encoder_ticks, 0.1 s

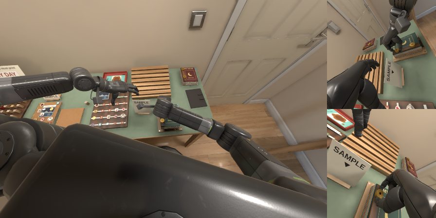R joints 41 2 -81 98 7 -88 71, 354 129 78, 0 1 -100, 97 24 0, 11, tips 15 29 124, 15 64 125, 7 45 63, -10 42 56, -22 42 51. L joints 96 94 -122 128 81 -34 -12, 307 315 164, 0 -1 -100, -72 69 -1, 96, tips 15 23 116, 22 -117 117, 4 -117 119, -13 -118 115, -28 -113 96. Torso joints 396. Base. Head 17 62. Camera 51 24 669, 45 13 -88, 29 -96 0
2518,2071,1126,3163,2124,1047,2852,11,15,29,124,15,64,125,7,45,63,-10,42,56,-22,42,51,3145,3119,661,3505,2969,1665,1916,96,15,23,116,22,-117,117,4,-117,119,-13,-118,115,-28,-113,96,396,0,0,2048,2241,2752

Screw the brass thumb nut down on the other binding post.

2577,2134,1098,3188,2245,1202,2678,12,15,27,124,15,65,125,7,45,63,-10,41,56,-22,42,51,3145,3118,661,3506,2966,1664,1920,96,15,23,116,21,-117,117,4,-118,118,-13,-118,115,-28,-114,95,396,0,0,2048,2240,2752
